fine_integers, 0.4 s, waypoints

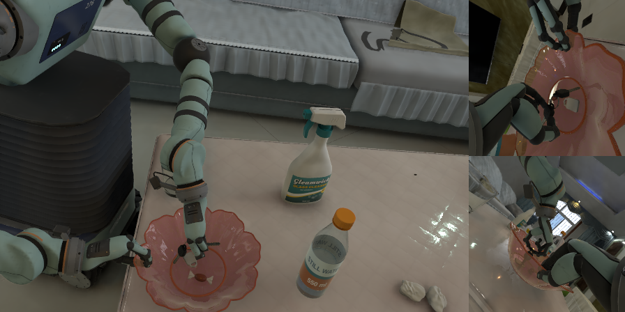R 475 -315 507, 59 26 -77, 70 31 64, 0, tips 12 32 104, 16 42 105, 4 43 104. L 573 -241 492, 29 11 -95, -34 94 0, 10, tips 14 -23 90, 15 -54 91, 5 -38 53. Camera 665 -659 1127, -10 75 -65, 97 22 11
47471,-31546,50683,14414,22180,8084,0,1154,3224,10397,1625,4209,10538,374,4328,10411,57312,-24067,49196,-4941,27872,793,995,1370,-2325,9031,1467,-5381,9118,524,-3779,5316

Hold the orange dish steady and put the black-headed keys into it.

47509,-31553,50615,14412,22181,8082,0,1292,4864,9725,1652,3197,10134,393,3922,10188,59170,-22997,45808,-4971,27872,765,0,1345,-2709,8834,1578,-4694,8813,524,-3781,5308
